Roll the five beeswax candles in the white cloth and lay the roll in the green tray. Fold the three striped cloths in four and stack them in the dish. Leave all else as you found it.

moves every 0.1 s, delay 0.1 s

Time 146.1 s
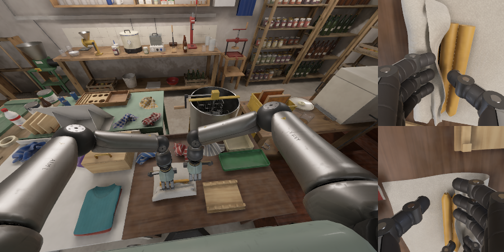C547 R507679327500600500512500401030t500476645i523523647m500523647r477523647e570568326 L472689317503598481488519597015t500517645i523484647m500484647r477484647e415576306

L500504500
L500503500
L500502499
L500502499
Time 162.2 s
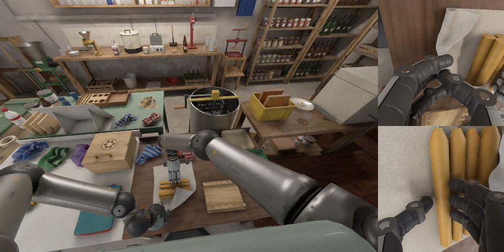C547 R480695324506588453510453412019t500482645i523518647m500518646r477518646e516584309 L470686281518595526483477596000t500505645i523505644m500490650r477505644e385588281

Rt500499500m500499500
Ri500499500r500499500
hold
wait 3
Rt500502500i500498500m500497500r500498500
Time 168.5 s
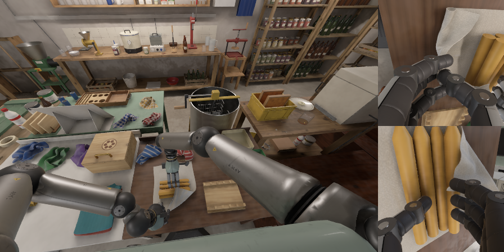C547 R479689316507582443510442419024t500479645i523520647m500520647r477520647e517582310 L470686281518595526483477596000t500505645i523505644m500490650r477505644e385588281

R501502499501500500500
R501501499502500500500
R502501500504501500500
R502500501506501500500
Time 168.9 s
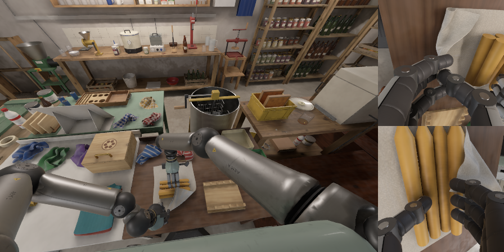C547 R479690317507584446510445417023t500480645i523520647m500520647r477520647e518582311 L470686281518595526483477596000t500505645i523505644m500490650r477505644e385588281

R502500501507500501500
R502499501507500501500t500498500
R502499501506500501500
R501500501506500501500e509502505
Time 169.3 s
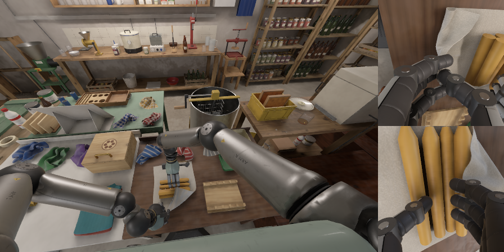C547 R479690318506589454510454412023t500480645i523520647m500520647r477520647e524578316 L470686281518595526483477596000t500505645i523505644m500490650r477505644e385588281

R500500501506500501500
R501500500506500501500
R501500501507500501500t500498501
R501500502507500501500e508501504
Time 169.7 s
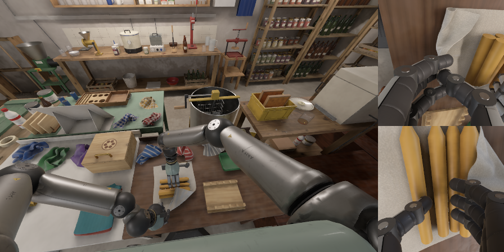C547 R479691319505593463511463408023t500479644i523520647m500520647r477520647e529578318 L470686281518595526483477596000t500505645i523505644m500490650r477505644e385588281

R501500502506500501500
R501500501506500500500t500498501
R500500501506500500500
R500501502505500501500
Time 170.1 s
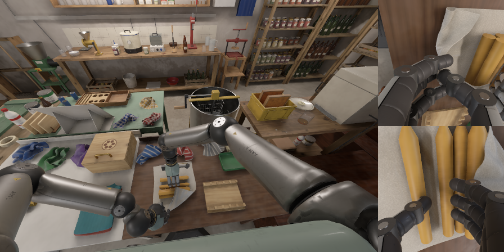C547 R478691320504596472511472405024t500479645i523520647m500520647r477520647e532578320 L470686281518595526483477596000t500505645i523505644m500490650r477505644e385588281

R501501502504500501500
R501501502504500501500
R501501502504500501500t500497500
R501501503503500500500
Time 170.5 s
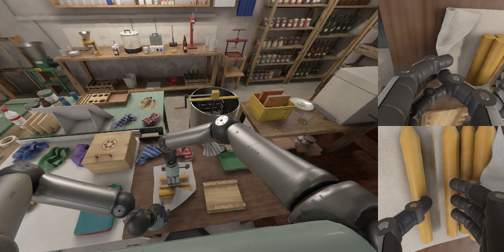C547 R478691322503598479511478403023t500479645i523520647m500520647r477520647e534577321 L470686281518595526483477596000t500505645i523505644m500490650r477505644e385588281

R501502502503500500500
R501502502503500501500
R501502502503500501500
R501502502503500500500t500495502
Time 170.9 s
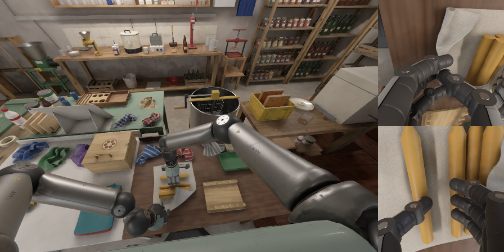C547 R478692324502599483512483402023t500480644i523520647m500520647r477520647e535577321 L470686281518595526483477596000t500505645i523505644m500490650r477505644e385588281

R501502502502500500500
R501502502502500500500
Rt500494503
R502502500
